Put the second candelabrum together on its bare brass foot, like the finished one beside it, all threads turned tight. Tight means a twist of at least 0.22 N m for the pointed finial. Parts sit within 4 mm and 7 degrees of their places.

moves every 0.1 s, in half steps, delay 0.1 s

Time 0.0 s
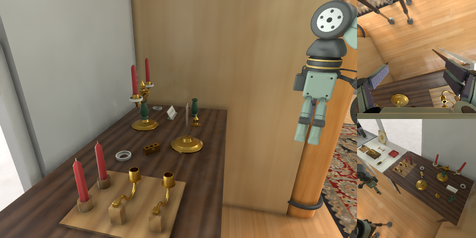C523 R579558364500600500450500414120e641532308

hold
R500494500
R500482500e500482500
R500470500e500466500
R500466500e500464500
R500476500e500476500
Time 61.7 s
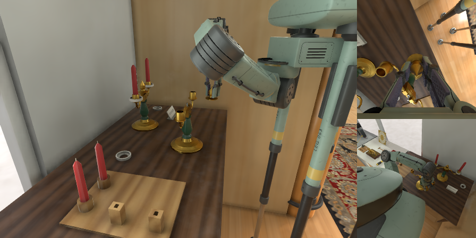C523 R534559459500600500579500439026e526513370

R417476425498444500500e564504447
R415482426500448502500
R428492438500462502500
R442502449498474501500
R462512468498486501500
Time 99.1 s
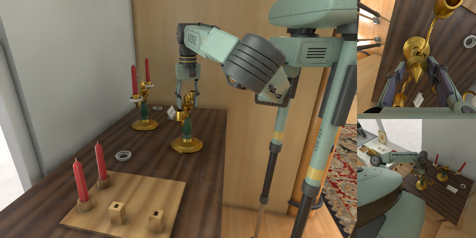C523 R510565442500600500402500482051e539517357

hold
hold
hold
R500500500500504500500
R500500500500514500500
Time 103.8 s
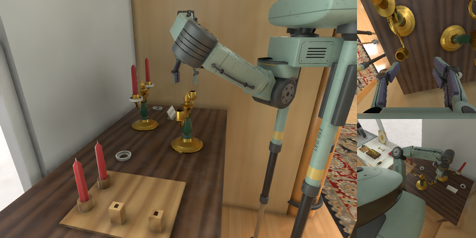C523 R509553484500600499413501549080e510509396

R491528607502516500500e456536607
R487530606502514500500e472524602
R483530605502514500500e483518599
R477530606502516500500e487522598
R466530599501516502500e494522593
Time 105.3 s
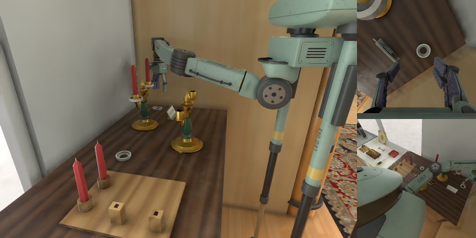C523 R473580552501600500439501580080e506531469

R480580508501508502500
R491558502
R496536501
R498518500
hold
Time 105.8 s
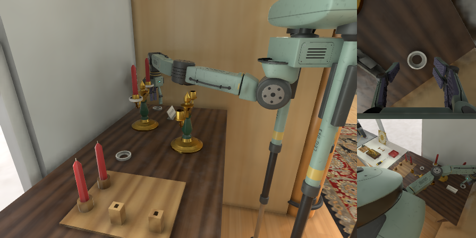C523 R468598554501600500444500583080e506541472

hold
hold
hold
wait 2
Re501486502
Re504474501
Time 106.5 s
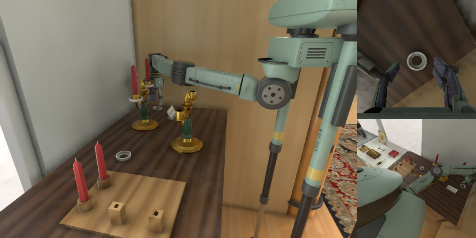C523 R468599554500600501444500583080e506541472

Re506468501
Re507470506
Re510466509
Re512464509
Re512468509
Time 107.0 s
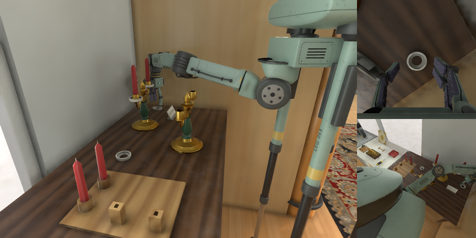C523 R467599554500600500444500583080e508533473

Re512472509
Re512476509
hold
hold
hold
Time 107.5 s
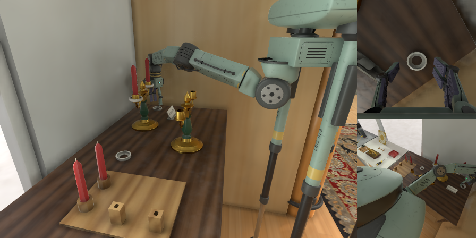C523 R467598554500600501444500583080e511526475

R501512502
R503526505e493524503
R503536505498500500500e495530503
R500538500498500501490
R500528500
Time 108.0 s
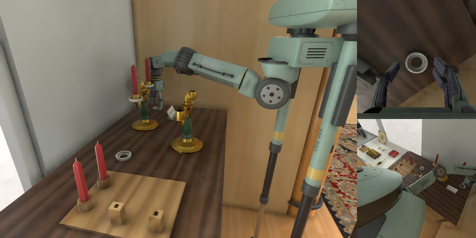C523 R468604555500600500444501583080e510531475

R500518500
hold
hold
R500500500500500500481
hold
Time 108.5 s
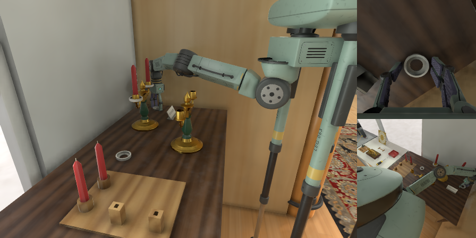C523 R468608555500600499444500583069e509533476

hold
hold
hold
hold
R500496500500500500492
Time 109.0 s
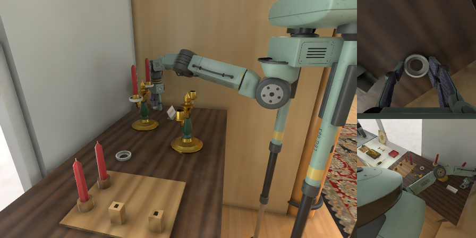C523 R468608555500600499444500583056e509533476

R500484500
R500470500
R500462500
R500462500
R500476500
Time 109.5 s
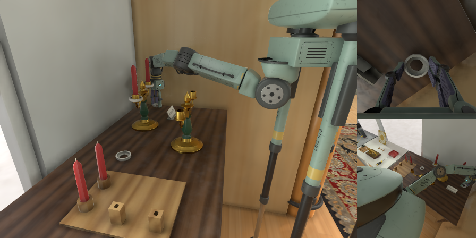C523 R468601555500600500444500583056e510530475

R500492500500500500504
hold
hold
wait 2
R500478500
R502454499500498500500e507474497
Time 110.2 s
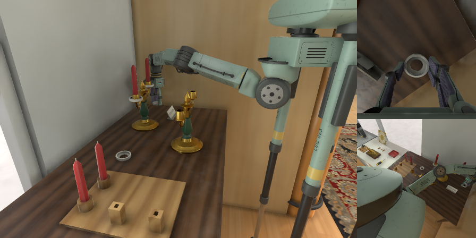C523 R468599555500600499444500583056e510529475

R507424496e510460492
R514408491e505462481
R527402480500498498500e496458466
R542412469e487460450
R561432459499498498500e477472431
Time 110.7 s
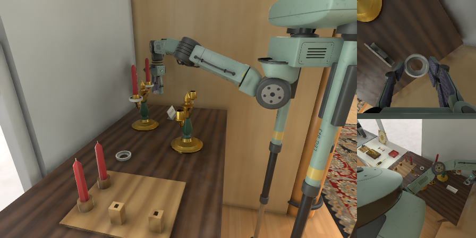C523 R472579552500600500443500582056e511519471

R574450448499496498500e470486419
R577464434e466502410
R569472424499498498500e471504413
R562476414499498498500e479496407
R555478408499498498500e482504409
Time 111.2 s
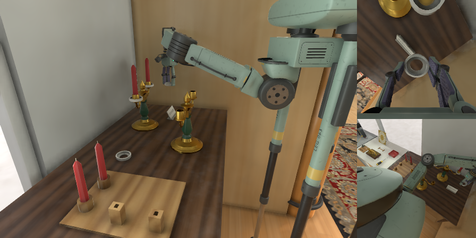C523 R490565537499600500441499580056e503515448

R547476404499496498500e489504409
R542476403e499494409
R538476400499498498500e506488407
R535478397499498498500e513490402
R533478395499498498500e519492404
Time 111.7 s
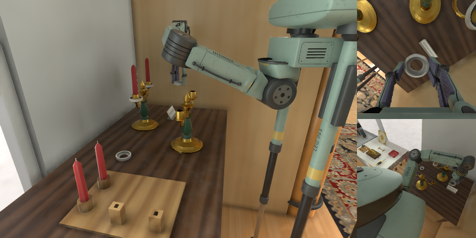C523 R503558511499600501439499579056e502513422

R531480396499498498500e523498405
R531480396499498498500e527502404
R532486399497498497500e530506408
R528494410497498497500e530510419
R521504427e526514432
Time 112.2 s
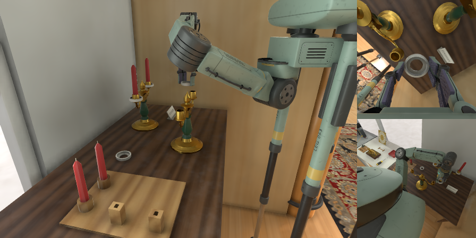C523 R512553483499600501437499578056e509513395

R515512452e522508452
R508516475e517500471
R502512490e510498486
hold
R500500500
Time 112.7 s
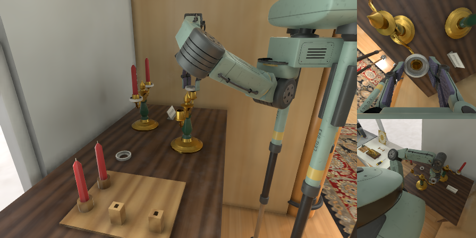C523 R515555471500600500437500578056e515514383

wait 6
R502502500
R503504503
R505508505
R505508505
R503510503
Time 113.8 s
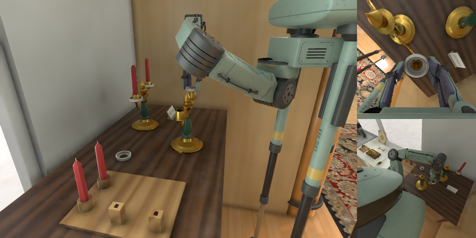C523 R516556472500600500437500578056e514515384

R501510502
R502512500
R502512500
R500510500
R500510500
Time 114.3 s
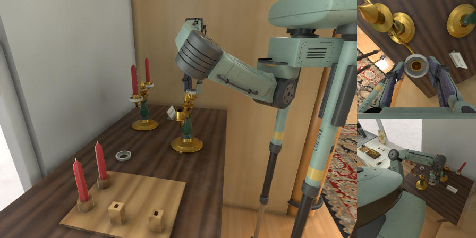C523 R517559472500600500437500578056e514516384

R500510500
R500512500
R500512500
R500510500
R500510500
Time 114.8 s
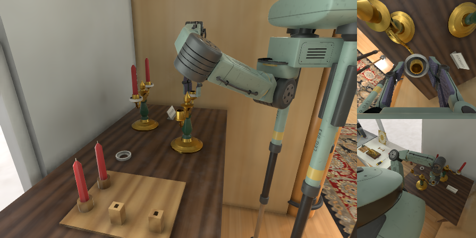C523 R517562472500600500437500578056e513517384

R500512500
R500508500
R500500500
hold
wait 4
R500500500500500500514
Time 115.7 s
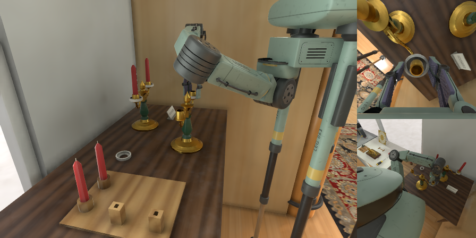C523 R517564472500600500437500578056e513518384

hold
hold
hold
hold
hold
R500480500
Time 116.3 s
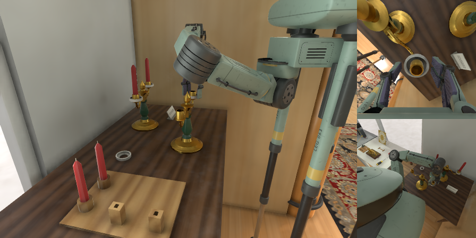C523 R517564472500600500437500578070e513518384

R496456499502500500510
R486434490
R472424479e516476492
R450440461e519488480
R429458444
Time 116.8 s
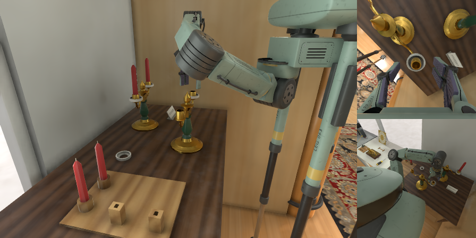C523 R514551470500600501437499578081e515515383

R417480435e516518467
R415492435498498500500e529496464
R417500435e528494468
R417504435e518506476
R412512436e522496478
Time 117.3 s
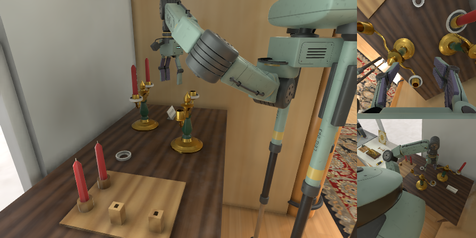C523 R492545453501600500436500577080e521516374

R412516436e519496482
R419522435e505512487
R420532438e496526489
R422546440e494532490
R427558446e494530492
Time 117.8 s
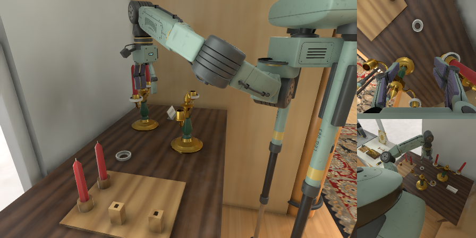C523 R470550436501600500436500577080e523519370

R434572449e502514490
R444580458e502514490
R453590464e496536489
R463598475e492548490
R472604481e495552488
